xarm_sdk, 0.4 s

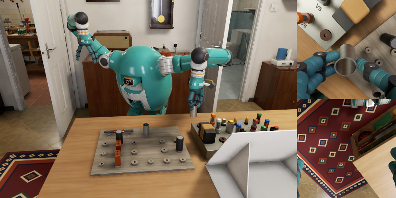R 301 -218 314, 0 0 -100, 0 100 0, 126, tips 0 -75 146, 12 74 147, -12 74 147. L 372 484 188, -1 -1 -100, 98 -22 0, 24, tips 0 22 145, 12 -18 146, -12 -20 146. Base. Camera 1225 681 610, -81 -41 -41, -46 89 0
right.set_servo_cartesian([300.9, -218.4, 314.3, 180.0, 0.1, 180.0])
right.set_gripper_position(850)
right.move_thumb(0.0, -74.9, 145.6)
right.move_index(11.5, 73.6, 146.7)
right.move_middle(-11.5, 73.6, 146.7)
left.set_servo_cartesian([371.6, 484.4, 188.4, -179.8, 0.4, 77.5])
left.set_gripper_position(163)
left.move_thumb(0.0, 22.1, 145.1)
left.move_index(11.5, -18.0, 146.0)
left.move_middle(-11.5, -20.4, 146.4)
base.move(0.0, 0.0, 0.0)

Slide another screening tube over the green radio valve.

right.set_servo_cartesian([301.0, -218.5, 314.4, 180.0, 0.1, 180.0])
left.set_servo_cartesian([346.5, 578.2, 192.3, -179.6, 0.0, 78.0])
left.set_gripper_position(64)
left.move_thumb(0.0, 9.4, 141.1)
left.move_index(11.5, -10.3, 143.8)
left.move_middle(-11.5, -9.3, 143.4)
base.move(0.1, -0.1, 0.0)
